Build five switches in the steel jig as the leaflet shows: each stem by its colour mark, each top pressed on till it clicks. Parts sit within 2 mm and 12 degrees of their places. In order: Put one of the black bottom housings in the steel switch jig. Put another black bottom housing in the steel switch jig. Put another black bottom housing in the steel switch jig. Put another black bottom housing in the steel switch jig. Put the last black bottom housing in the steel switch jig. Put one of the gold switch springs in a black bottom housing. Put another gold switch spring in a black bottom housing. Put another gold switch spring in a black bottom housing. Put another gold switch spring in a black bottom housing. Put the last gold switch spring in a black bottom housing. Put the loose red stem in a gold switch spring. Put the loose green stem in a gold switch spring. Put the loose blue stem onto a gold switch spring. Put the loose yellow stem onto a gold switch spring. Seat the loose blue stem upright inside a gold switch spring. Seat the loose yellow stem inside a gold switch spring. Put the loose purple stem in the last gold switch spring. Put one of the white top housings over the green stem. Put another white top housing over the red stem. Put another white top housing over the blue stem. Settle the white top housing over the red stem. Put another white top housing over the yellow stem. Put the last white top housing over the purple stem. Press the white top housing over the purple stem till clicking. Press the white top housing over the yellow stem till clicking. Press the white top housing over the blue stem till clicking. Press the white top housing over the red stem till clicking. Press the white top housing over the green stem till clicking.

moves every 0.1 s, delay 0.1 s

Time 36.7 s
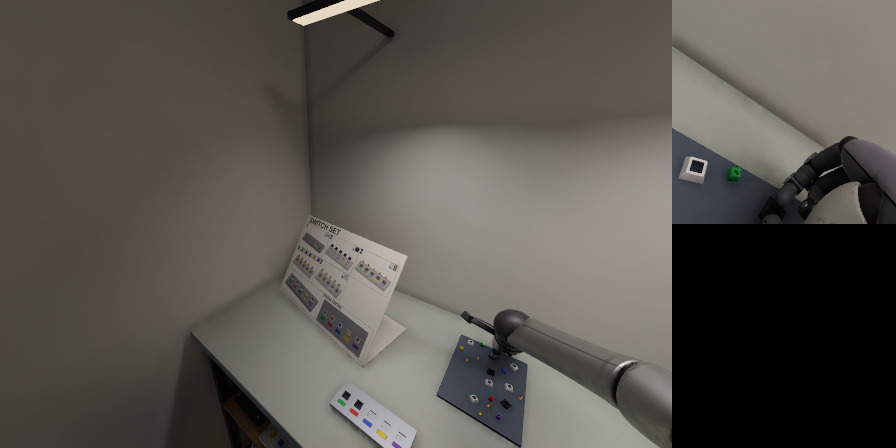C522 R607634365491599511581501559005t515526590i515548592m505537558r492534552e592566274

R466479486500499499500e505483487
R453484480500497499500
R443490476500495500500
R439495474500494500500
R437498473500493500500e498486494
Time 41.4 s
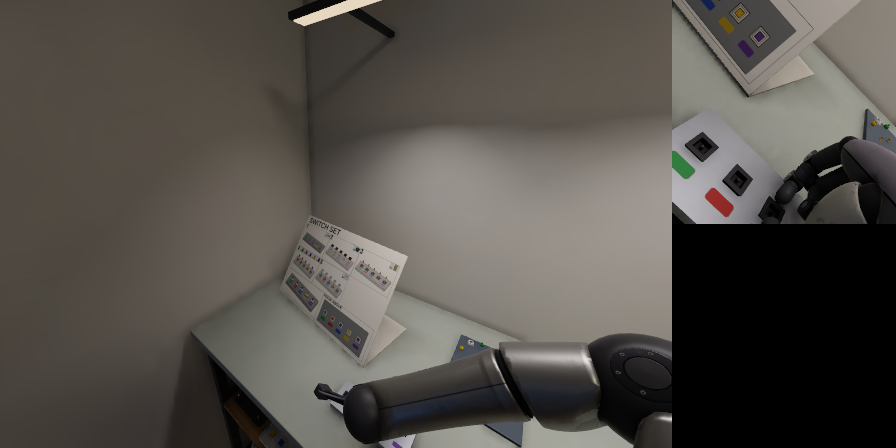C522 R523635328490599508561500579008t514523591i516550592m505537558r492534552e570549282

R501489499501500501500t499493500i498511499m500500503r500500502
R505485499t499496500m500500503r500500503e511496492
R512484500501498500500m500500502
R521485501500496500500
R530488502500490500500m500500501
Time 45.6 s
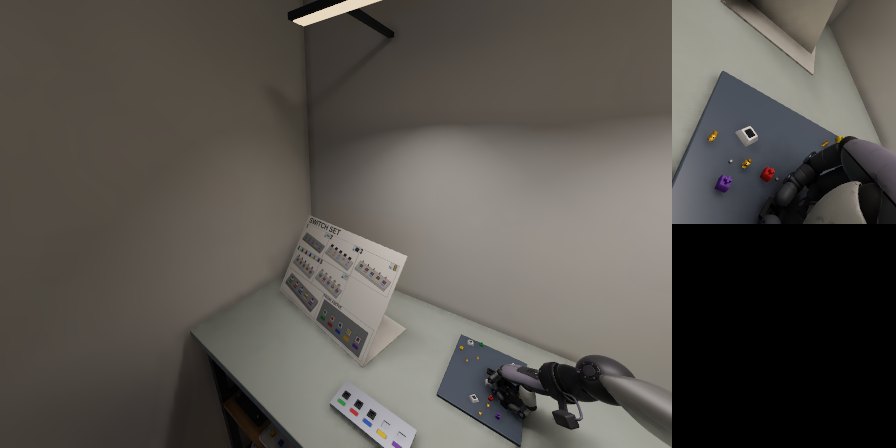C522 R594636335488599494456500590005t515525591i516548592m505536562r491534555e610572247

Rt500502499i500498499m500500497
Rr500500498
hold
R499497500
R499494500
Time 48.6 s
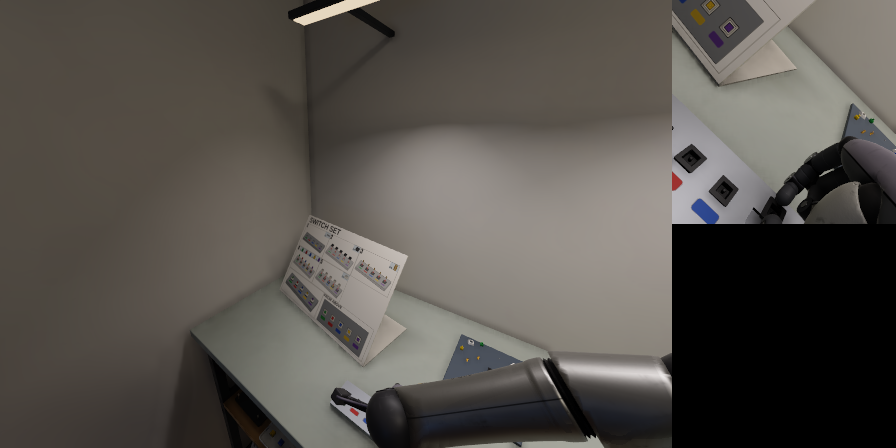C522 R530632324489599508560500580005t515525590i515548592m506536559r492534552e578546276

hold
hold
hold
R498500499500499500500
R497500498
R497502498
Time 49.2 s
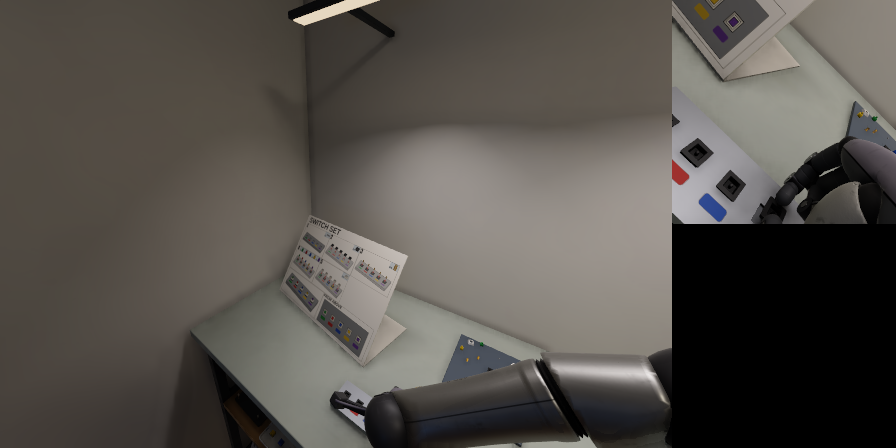C522 R529633324489599508560500580005t515525590i515548592m506536559r492534552e577547277

R497503499
R498504500
R499503500
R500503500
R500502499
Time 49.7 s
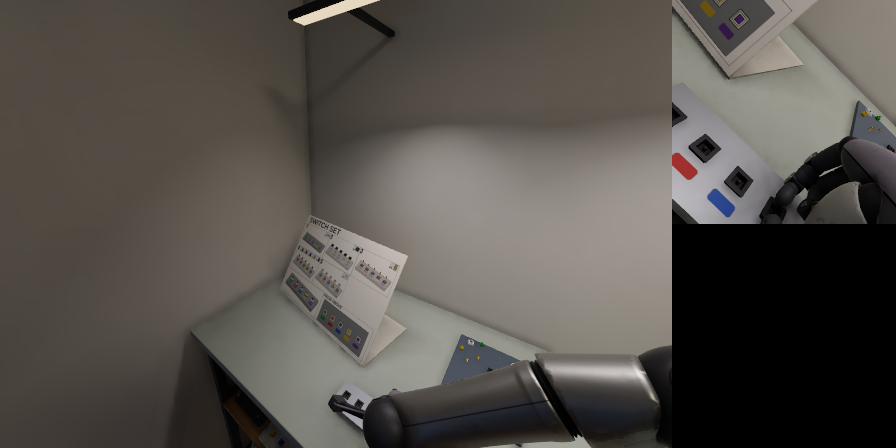C522 R529635323489599508560500580005t515526590i515548592m506536559r492534552e577548277

hold
Ri501497500m500500499r500500499
Rt500502500i500498500
R499500500
Rt500502500i500499500
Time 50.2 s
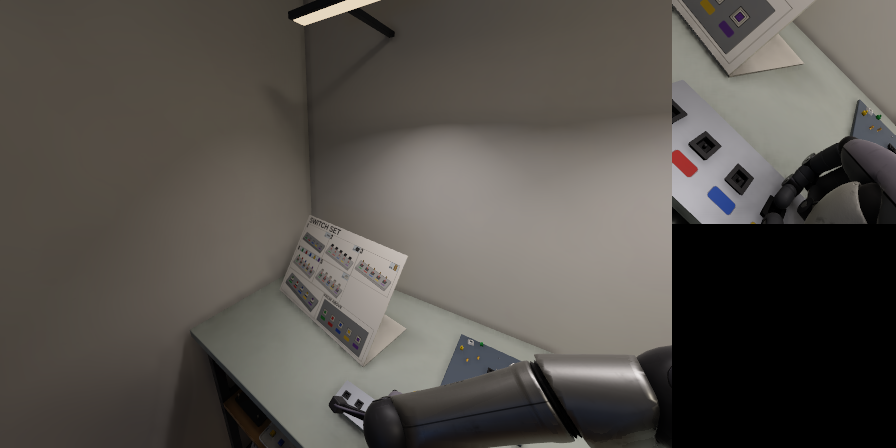C522 R529635323489599508560500580002t515527590i516545591m506536558r492534552e577548278

Ri500499500
Rt500501500i500501501
R499500500500500499500t499496501i499508501m500500502r500500502
R499500500499500499500t499491500i498515501m500499503r500500503
R499500500499500498500t499490500i498517501r500500504
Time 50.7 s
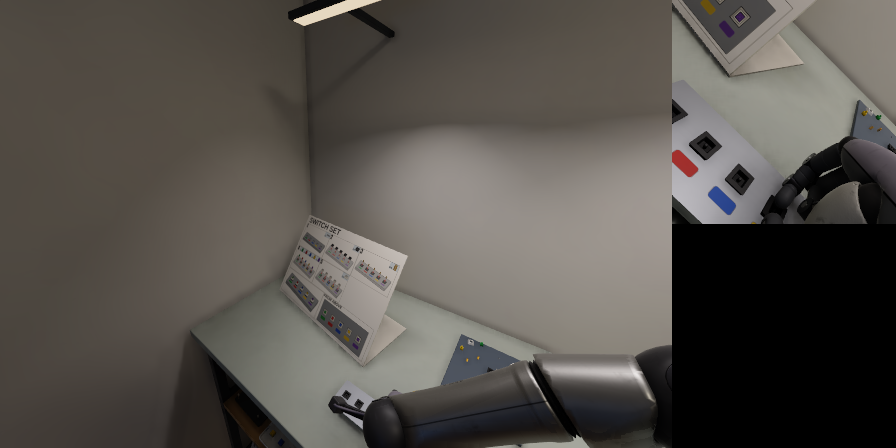C522 R529635324489599508560500580004t514525591i516548591m506536559r492534553e576548278

R499499500i498514501m500501503
R499497499501500501500i499506500r500500501
R499494499i500501500
R500490499
R502487501
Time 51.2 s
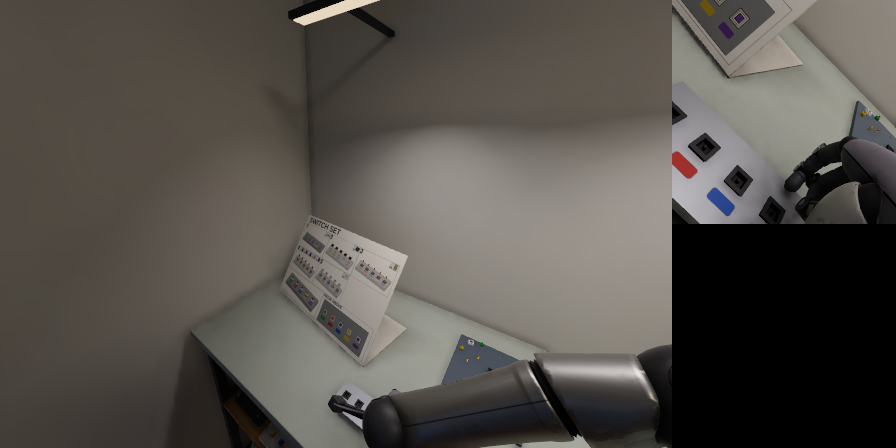C522 R529634323489599508560500580021t514517591i514563592m506537563r492534556e576547277

R505486503
R510487505500498500500e514498489
R516488507500496500500e520501486
R522490509500491500500
R527492511500486500500
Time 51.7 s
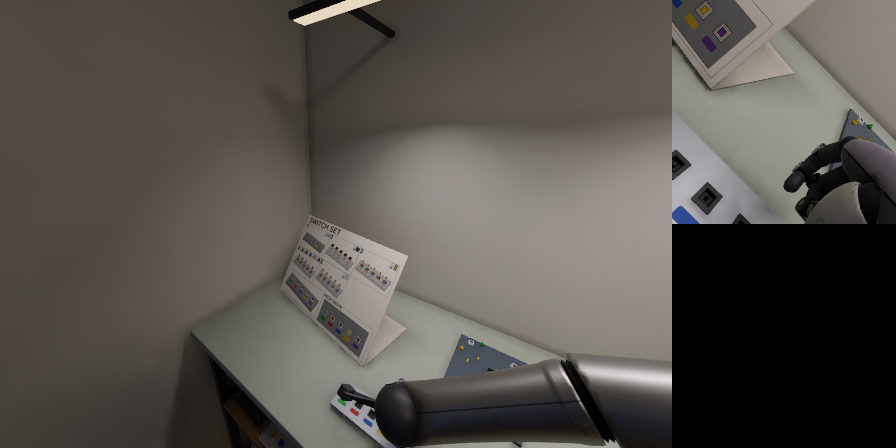C522 R533629325488599508557500582021t514517591i514562592m506537563r492534555e581546273

R530495512500481500500
R532496513501479500500
R532497514501477500500
R532498514501477500500
R532499514500476499500
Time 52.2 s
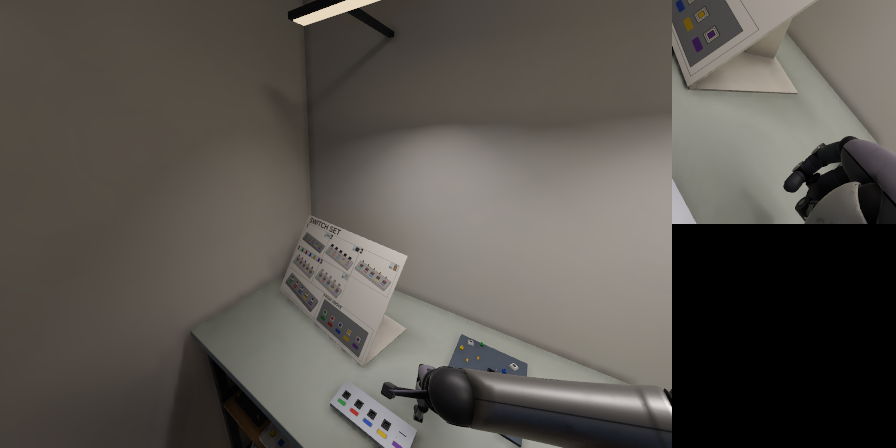C522 R546627331486599504531500595021t514517591i514562592m506537563r492534555e594549263

R532500514500476499500
R532499514500476499500
R532499514500476500500e513514488
R532499514501476500500e513519491
R532499515501476500500e514525494
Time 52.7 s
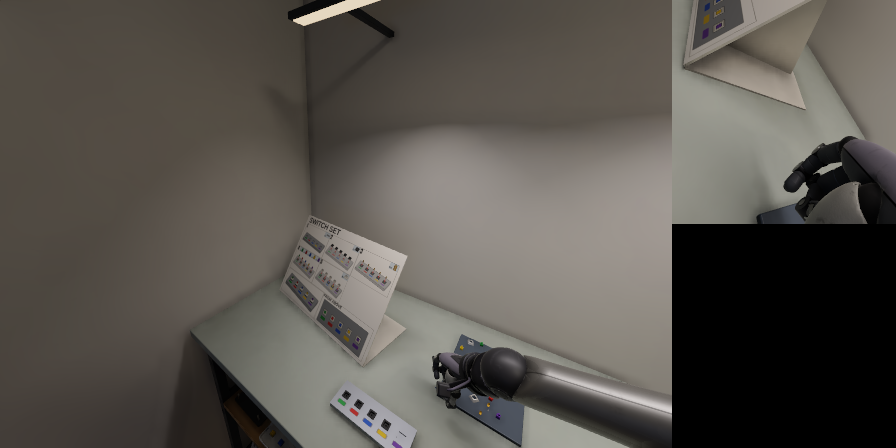C522 R561627337486599498496501600021t514517591i514562592m506537563r492534555e602554255

R533499515501476499500
R532499514501476499500
R532499513500476500500
R531499513500476500500
R531499514500476500500
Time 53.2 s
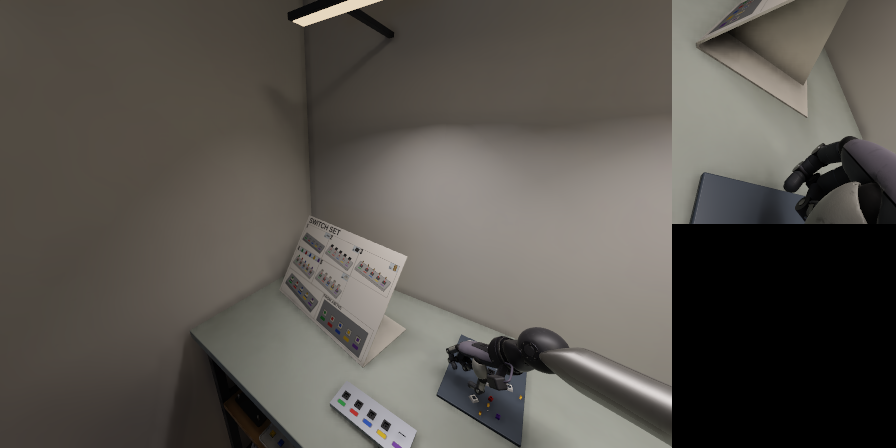C522 R575627344487599494462501593021t514517591i514562592m506537563r492534555e606565255

R531500514501475500500
R531501514501477500500
R530502513501479500500
R527502512501483500500
R524504511501489500500
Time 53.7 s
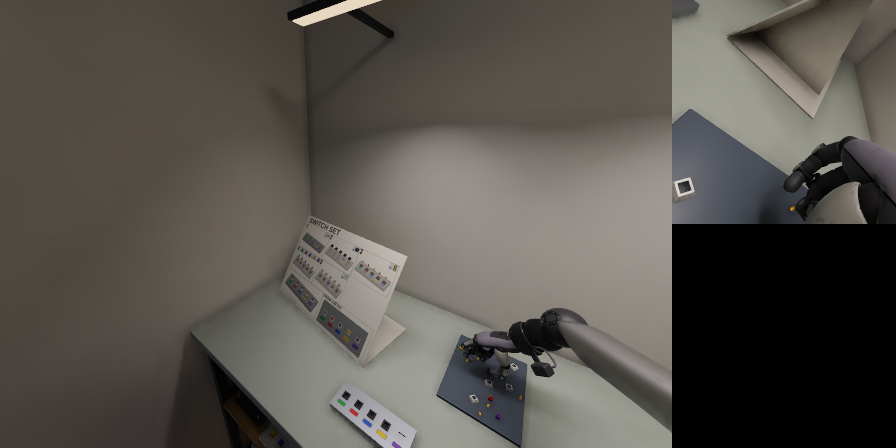C522 R589628350489599490433500575021t514517591i514562592m506537563r492534555e602572265

R520505509501494499500
R516507506
R510506503
R505505501
R502503500500500500500
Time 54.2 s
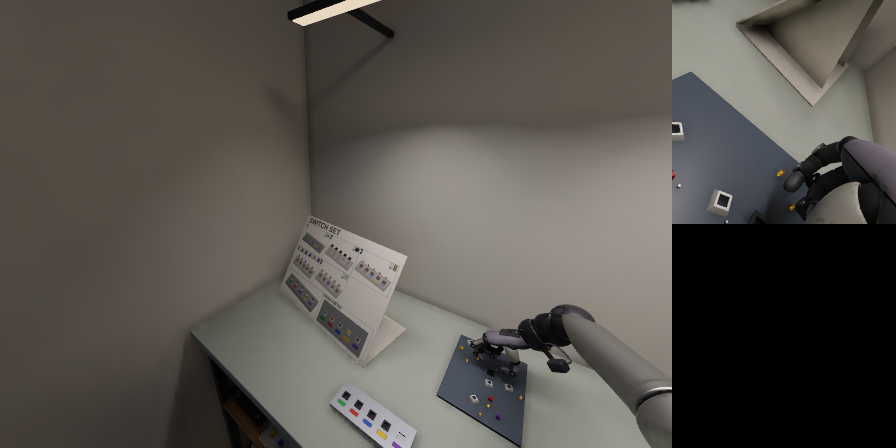C522 R596631353490599490428500569021t514517591i514562592m506537563r492534555e595578274

R500501500
hold
hold
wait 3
R499499498
hold
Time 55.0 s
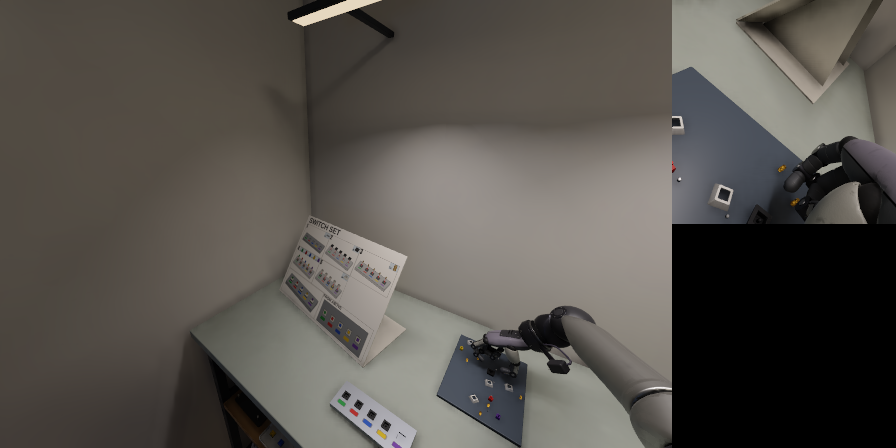C522 R597632354490599490428500569021t514517591i514562592m506537563r492534555e594579276

hold
hold
hold
R498503499t500505500i500495500
R498507499500499500500
R498510499i500495500
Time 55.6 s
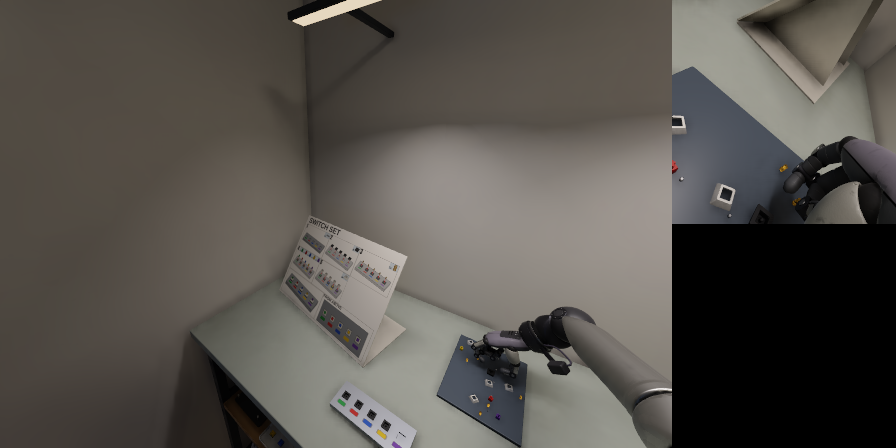C522 R597633353490599490428500569018t514519591i514560592m506537563r492534555e594579275

R498510499i501495500
R499507499i501495500
R499504499t501502500i501495500
Rt501503500i501495500
Rt500504500i500495500
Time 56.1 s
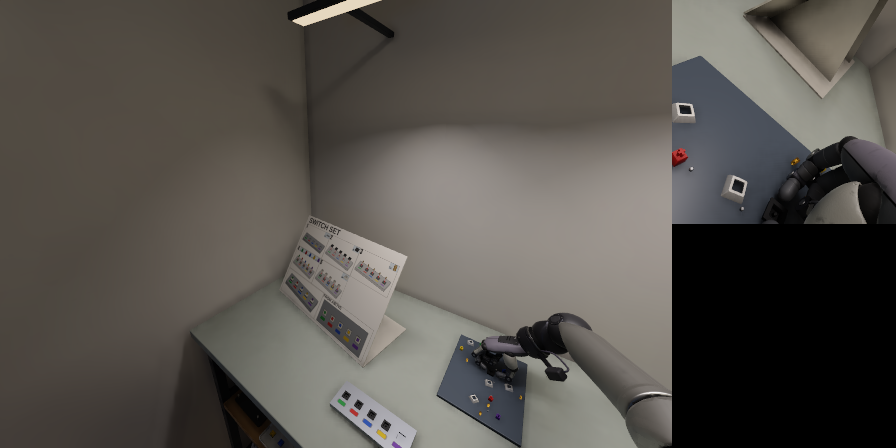C522 R596636353490599490427500568010t514523591i515553592m506537563r492534555e593581276

Rt500504500i500495500
Rt500503500i500495500
Rt500500499i500498499m500500499
Rm500500498r500500498
Rt500501498m500500497
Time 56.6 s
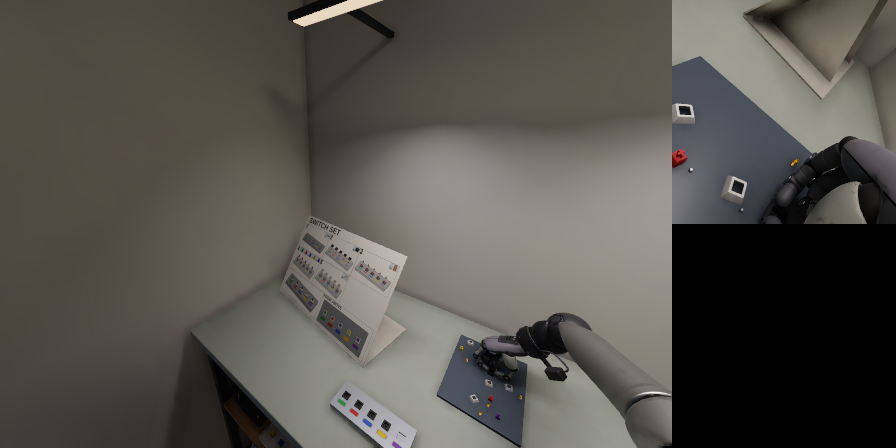C522 R597636353490599490427500568005t514525591i515548592m506537562r492534555e594581276

Rr500500497
R499498499m500500498
R499497499
R499494499
R499490499
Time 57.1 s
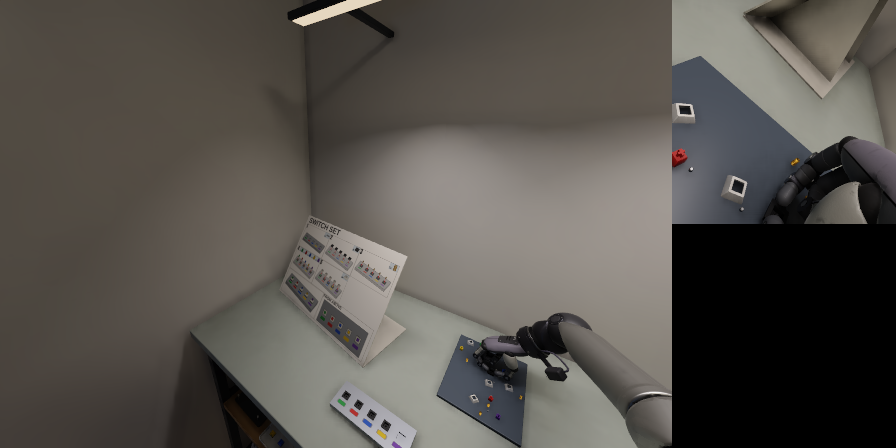C522 R596636353490599490427500568005t514525590i515549592m506537559r492534552e594581276

R497486498
R495485497
R490485495500501500500
R485486492500504500500
R480488489500509499500
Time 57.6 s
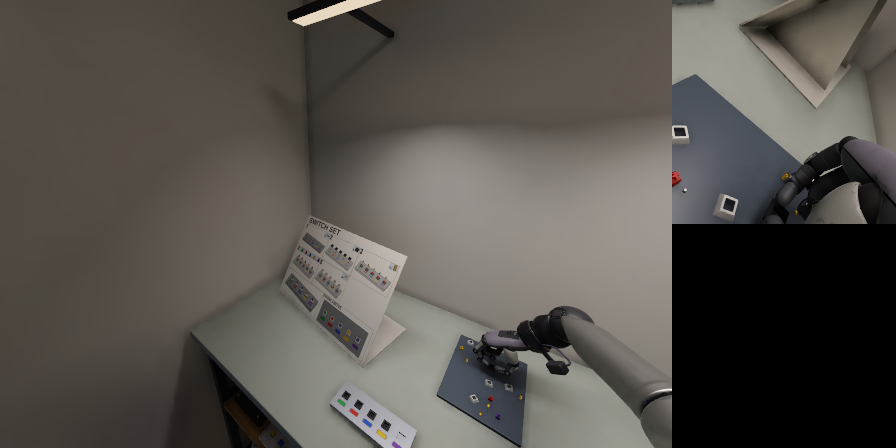C522 R595631352490599490428500569005t514525590i515549592m506537559r492534552e595577274

R475491485500514499500e523484466
R471493483500519500500e522486464
R468495482500522501500e519488464
R467496482501523501500t501500500m500500499e515488468
R466498482500524500500e510486473
